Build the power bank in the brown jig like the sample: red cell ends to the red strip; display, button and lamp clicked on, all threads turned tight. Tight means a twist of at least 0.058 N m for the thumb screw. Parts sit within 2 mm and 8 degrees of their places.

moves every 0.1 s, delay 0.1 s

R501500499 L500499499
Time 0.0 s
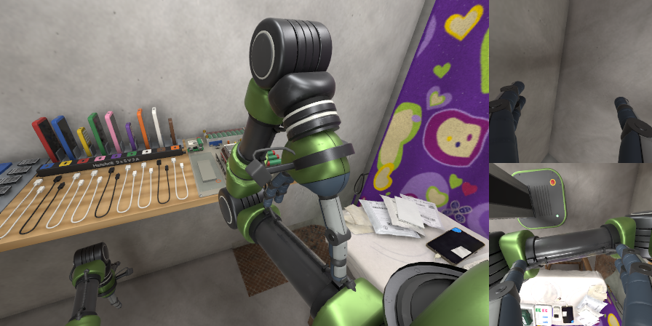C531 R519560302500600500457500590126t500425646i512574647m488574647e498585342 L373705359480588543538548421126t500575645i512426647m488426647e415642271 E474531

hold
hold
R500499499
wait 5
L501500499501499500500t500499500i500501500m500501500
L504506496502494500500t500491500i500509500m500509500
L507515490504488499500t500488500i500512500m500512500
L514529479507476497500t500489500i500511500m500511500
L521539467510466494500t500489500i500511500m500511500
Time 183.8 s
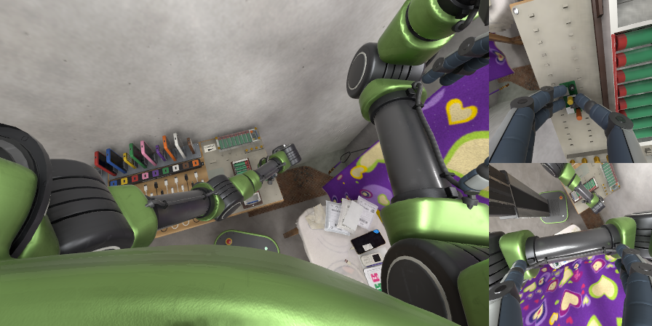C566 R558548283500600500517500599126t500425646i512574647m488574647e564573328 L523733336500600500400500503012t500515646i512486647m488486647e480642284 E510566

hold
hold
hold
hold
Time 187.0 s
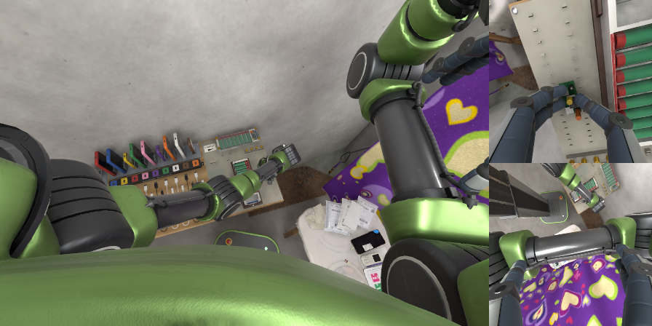C566 R558548283500600500517500599126t500425646i512574647m488574647e564573328 L523733336500600500400500503012t500515646i512486647m488486647e480642284 E510566

hold
hold
Lt500495500i500506500m500506500
L500500498
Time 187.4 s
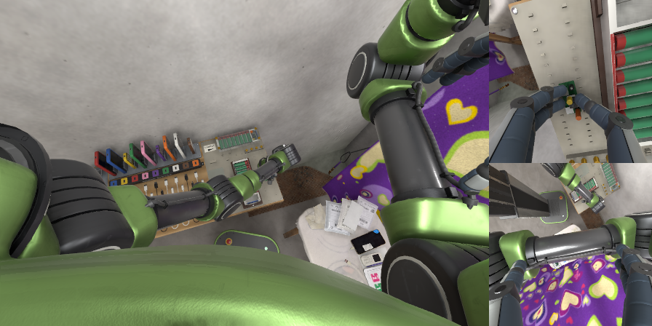C566 R558548283500600500517500599126t500425646i512574647m488574647e564573328 L523733336500600500400500503007t500512646i512489647m488488647e480642284 E510566

Lt500495500i500506500m500506500
Lt500497500i500506500m500506500
Lt500497498i500502498m500503498
Lt500494497i500503498m500505497
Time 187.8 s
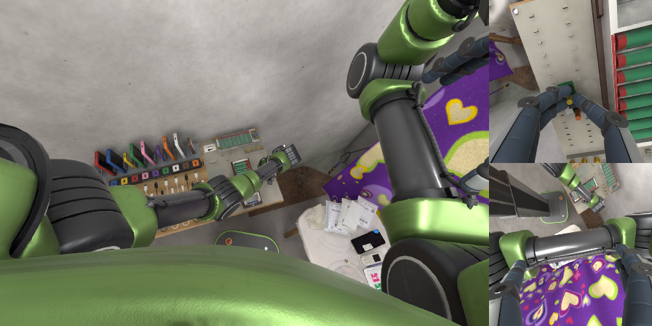C566 R558548283500600500517500599126t500425646i512574647m488574647e564573329 L523733336500600500400500503001t500511646i512494647m488491648e480642284 E510566

hold
L499499499t500495498i500502499m500506498
L499498499t500497499i500501500m500505498
L499496498t500498500i500500501
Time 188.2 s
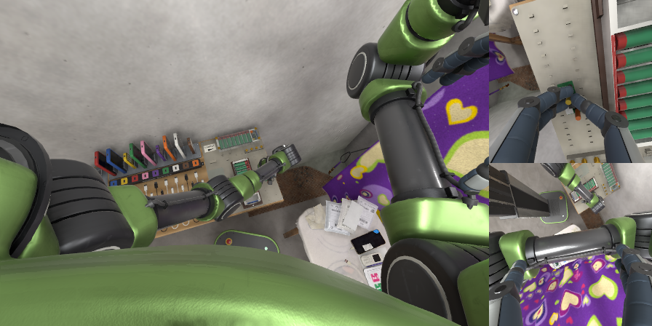C566 R558548283500600500517500599126t500425646i512574647m488574647e564573329 L523733336500600500400500503000t500508645i512496645m488491647e480642284 E510566

L498495496
L498495493i500499500
L498497490m500504499
L498499489
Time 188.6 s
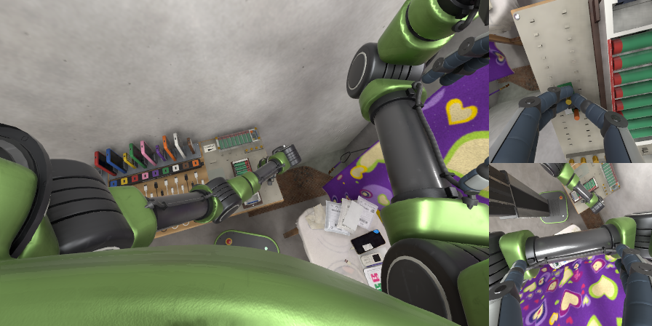C566 R558548283500600500517500599126t500425646i512574647m488574647e564573328 L522732334500600500400500503000t500509645i512495646m488491647e478643282 E510566

L498502491
hold
L499502497
hold
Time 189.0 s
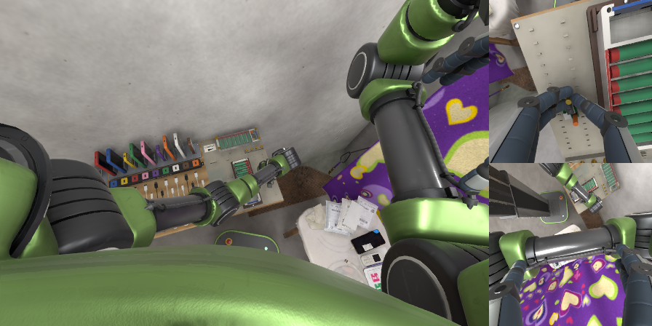C566 R558548283500600500517500599126t500425646i512574647m488574647e564573329 L522733332500600500400500503000t500509645i512495646m488491647e477644281 E510566

hold
hold
hold
hold
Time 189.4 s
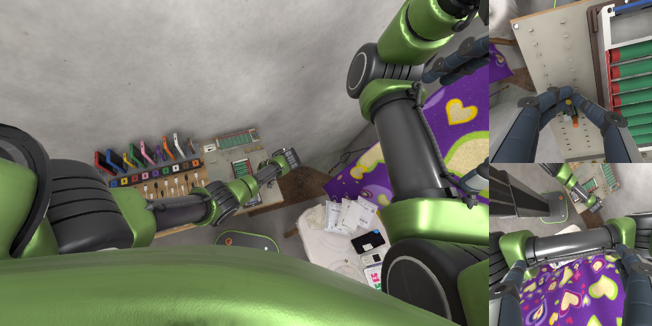C566 R558548283500600500517500599126t500425646i512574647m488574647e564573329 L522733332500600500400500503000t500509645i512495646m488491647e477644281 E510566

hold
hold
hold
hold
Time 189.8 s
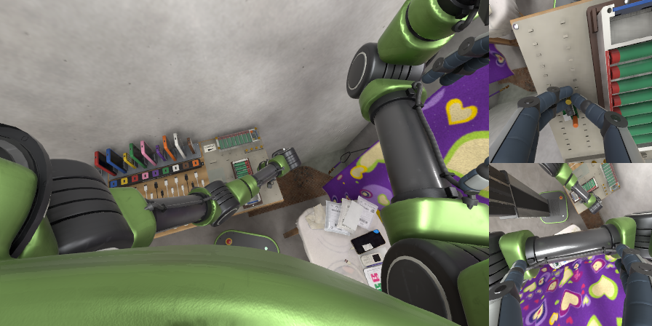C566 R558548283500600500517500599126t500425646i512574647m488574647e564573329 L522733332500600500400500503000t500509645i512495646m488491647e477644281 E510566

hold
hold
hold
hold
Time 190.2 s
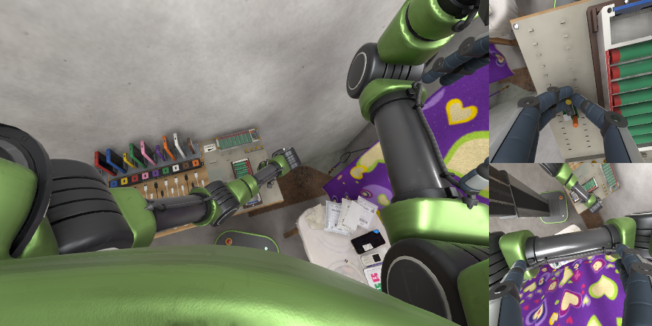C566 R558548283500600500517500599126t500425646i512574647m488574647e564573329 L522733332500600500400500503000t500509645i512495646m488491647e477644281 E510566

hold
hold
hold
hold
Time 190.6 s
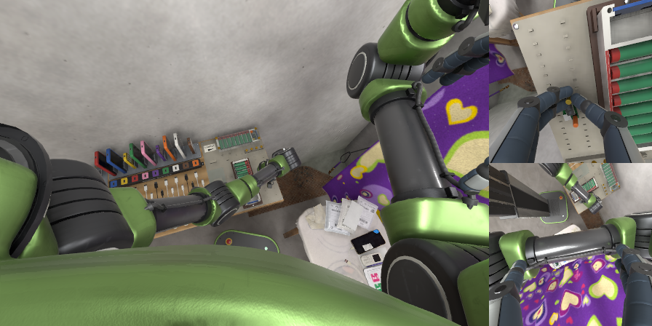C566 R558548283500600500517500599126t500425646i512574647m488574647e564573329 L522733332500600500400500503000t500509645i512495646m488491647e477644281 E510566

hold
hold
hold
hold
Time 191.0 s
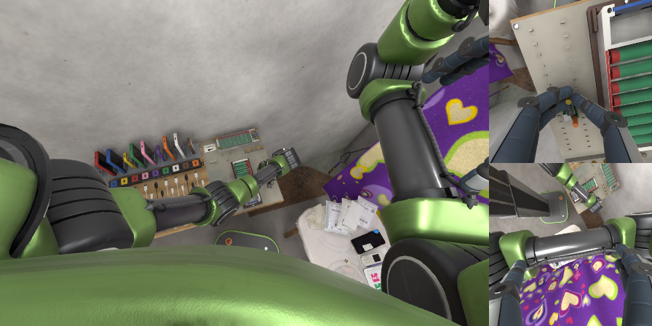C566 R558548283500600500517500599126t500425646i512574647m488574647e564573329 L522733332500600500400500503000t500509645i512495646m488491647e477644281 E510566

hold
hold
hold
hold
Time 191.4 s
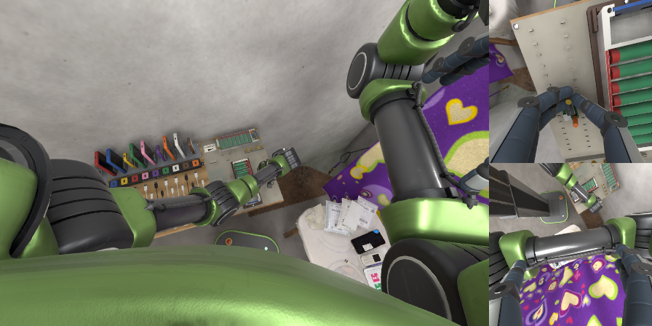C566 R558548283500600500517500599126t500425646i512574647m488574647e564573329 L522733332500600500400500503000t500509645i512495646m488491647e477644281 E510566

Lm500505498
hold
hold
hold
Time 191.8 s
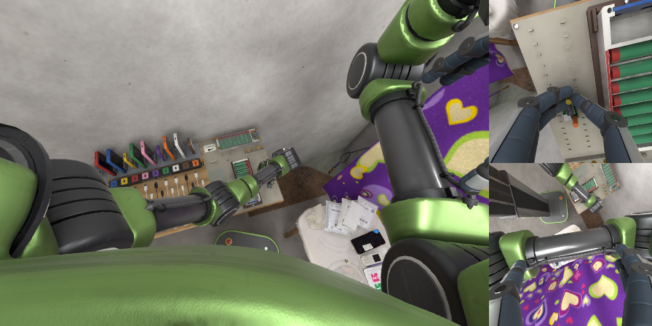C566 R558548283500600500517500599126t500425646i512574647m488574647e564573329 L522733332500600500400500503000t500509645i512495646m488491647e477644281 E510566

hold
hold
hold
hold
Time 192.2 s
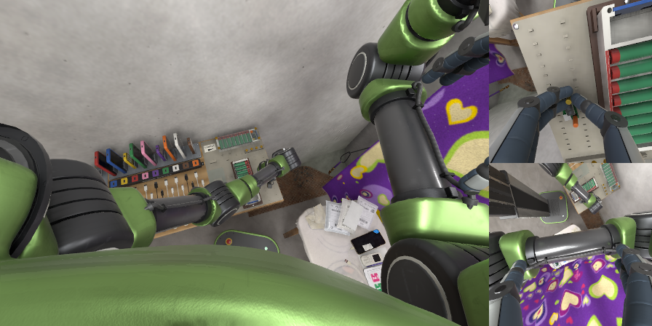C566 R558548283500600500517500599126t500425646i512574647m488574647e564573329 L522733332500600500400500503000t500509645i512495646m488491647e477644281 E510566

hold
hold
hold
hold
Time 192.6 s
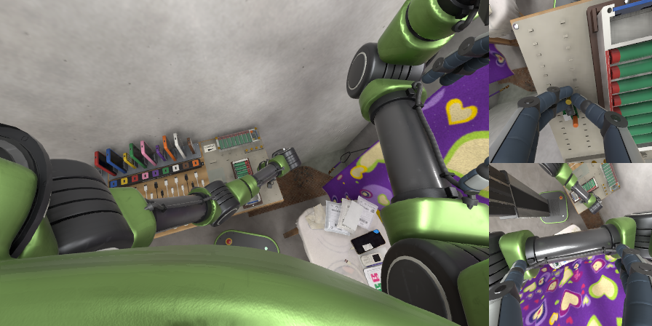C566 R558548283500600500517500599126t500425646i512574647m488574647e564573329 L522733332500600500400500503000t500509645i512495646m488491647e477644281 E510566

hold
hold
L500499500
L500500501
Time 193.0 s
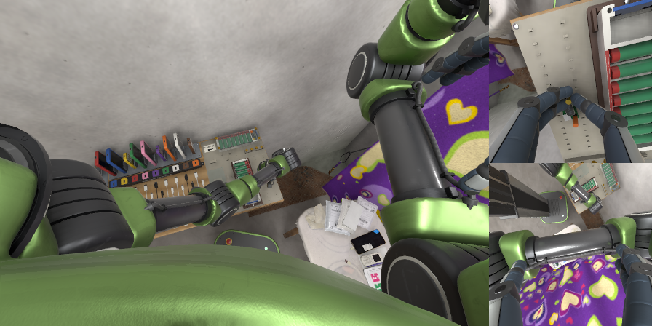C566 R558548283500600500517500599126t500425646i512574647m488574647e564573329 L522733332500600500400500503000t500509645i512495646m488491647e477644281 E510566

L501500501
L500501501
L500500500
hold
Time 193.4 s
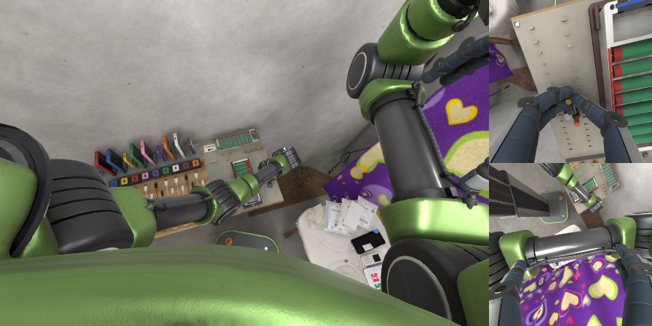C566 R558548283500600500517500599126t500425646i512574647m488574647e564573328 L523733333500600500400500503000t500509645i512495646m488491647e478643282 E510566

hold
hold
hold
hold
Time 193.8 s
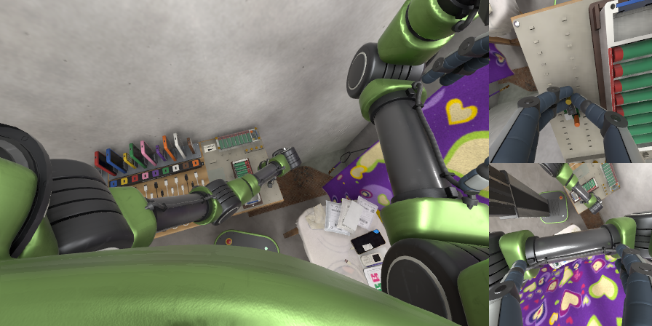C566 R558548283500600500517500599126t500425646i512574647m488574647e564573329 L523733333500600500400500503000t500509645i512495646m488491647e478643282 E510566

hold
hold
hold
hold
